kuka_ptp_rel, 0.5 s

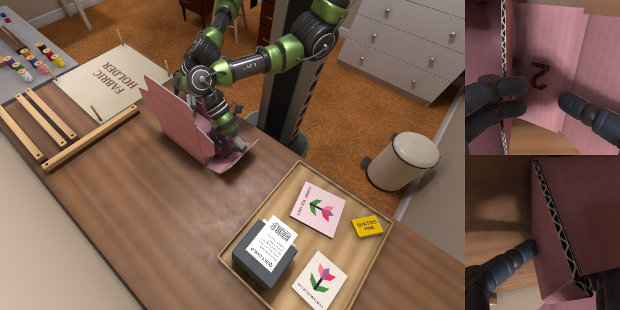R joints -24 -11 96 -42 -69 -48, 495 -115 30, 57 22 -79, -14 97 18, 12, tips 0 -12 142, 12 19 145, -12 16 145. L joints -25 14 76 -45 -108 -73, 505 126 56, 0 13 -99, 0 99 13, 26, tips 0 22 129, 12 -21 131, -12 -21 131. Torso joints 739. Base. Camera 824 408 690, -41 -34 -84, -65 76 1

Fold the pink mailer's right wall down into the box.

R: GRIP(0.0)
R: SET_thumb({thumb_x 0.0, thumb_y 4.2, thumb_z -1.6})
R: SET_index({index_x 0.0, index_y -2.5, index_z -1.4})
R: SET_middle({middle_x 0.0, middle_y -3.0, middle_z -1.5})
L: GRIP(30.4)
